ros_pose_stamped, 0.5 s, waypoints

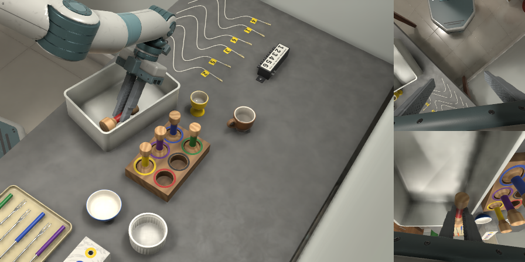R 516 -442 82, -51 -38 -77, 42 -89 16, 17. L 586 6 321, 0 0 -100, 0 100 0, 128. Camera 271 -1283 1182, 30 53 -80, 92 -38 9
right_pose: {position: {x: 0.5158, y: -0.4419, z: 0.0816}, orientation: {x: 0.924, y: 0.179, z: -0.304, w: 0.146}}
right_gripper: {position: 0.0168}
left_pose: {position: {x: 0.5856, y: 0.0057, z: 0.3213}, orientation: {x: 0.001, y: -1.000, z: -0.001, w: 0.001}}
left_gripper: {position: 0.1280}

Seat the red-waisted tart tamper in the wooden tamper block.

right_pose: {position: {x: 0.5262, y: -0.4922, z: 0.2002}, orientation: {x: 0.964, y: 0.226, z: -0.119, w: 0.069}}
right_gripper: {position: 0.0000}
left_pose: {position: {x: 0.5855, y: 0.0058, z: 0.3214}, orientation: {x: 0.001, y: -1.000, z: 0.000, w: 0.000}}
